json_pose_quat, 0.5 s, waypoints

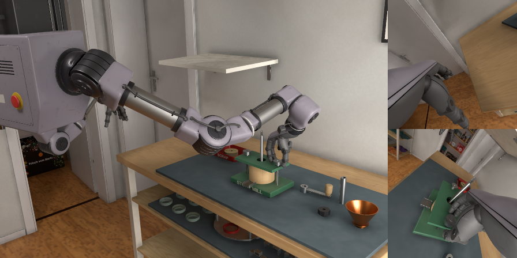R 515 -531 126, -1 0 -100, 48 88 0, 41, tips 15 19 124, 23 75 125, 5 75 125, -11 40 66, -27 38 59. L 556 281 150, 0 0 -100, -100 0 0, 96, tips 15 12 123, 26 -105 124, 5 -106 125, -16 -106 122, -40 -102 103. Base. Camera -636 -1012 641, 77 55 -30, 57 -82 -5
{"right": {"position": [0.515, -0.531, 0.126], "rotation": [0.004, -0.249, -0.968, 0.001], "gripper": 0.041, "thumb": [0.015, 0.019, 0.124], "index": [0.023, 0.075, 0.125], "middle": [0.005, 0.075, 0.125], "ring": [-0.011, 0.040, 0.066], "little": [-0.027, 0.038, 0.059]}, "left": {"position": [0.556, 0.281, 0.150], "rotation": [0.000, 0.707, -0.707, 0.000], "gripper": 0.096, "thumb": [0.015, 0.012, 0.123], "index": [0.026, -0.105, 0.124], "middle": [0.005, -0.106, 0.125], "ring": [-0.016, -0.106, 0.122], "little": [-0.040, -0.102, 0.103]}, "base": [0.000, 0.000, 0.000]}

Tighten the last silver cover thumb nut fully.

{"right": {"gripper": 0.008, "thumb": [0.016, 0.035, 0.122], "index": [0.022, 0.064, 0.124], "middle": [0.005, 0.063, 0.123], "ring": [-0.011, 0.040, 0.065]}}
